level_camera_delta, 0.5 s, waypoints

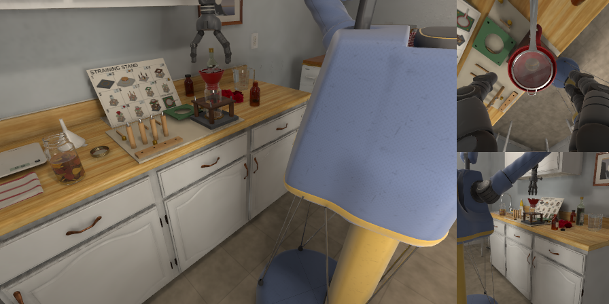R -85 200 1157, 1 100 -1, 98 -1 -20, 138, tips 0 -82 177, 15 80 178, -15 79 178. Base. Camera 1426, -1 52 86, 100 2 0

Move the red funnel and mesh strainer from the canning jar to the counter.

R500549502501496500499t500501500i500500500m500500500 B500500500
